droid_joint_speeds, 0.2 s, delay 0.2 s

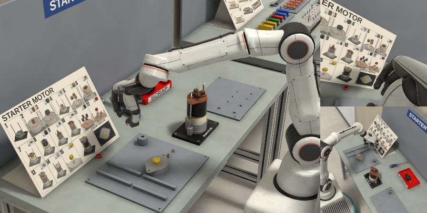R joints -28 7 101 -54 59 58, 633 208 168, 6 5 -100, 91 -42 3, 22, tips 24 35 155, 24 94 156, 9 61 105, -14 57 94, -30 55 84. Torso joints 437. Base. Camera -232 1410 1109, 44 -74 -51, -86 -52 0

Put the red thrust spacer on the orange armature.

[-0.11, 0.35, -0.37, -0.27, 0.59, 0.46, 0.88, 0.000, 0.005, -0.002, 0.000, -0.008, -0.001, 0.000, 0.002, -0.009, 0.000, 0.002, -0.009, 0.001, 0.003, -0.006, 0.000, 0.000, 0.000, 0.00]
